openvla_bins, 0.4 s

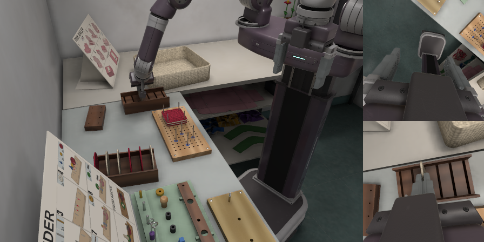R -186 -150 1284, -21 28 94, 95 -18 26, 4. L 273 -109 674, -1 82 58, -68 -42 60, 94. Base. Camera 718, 1 -82 -58

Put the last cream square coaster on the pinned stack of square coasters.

128 121 123 128 128 128 0 128 128 128 128 128 128 255 128 128 128
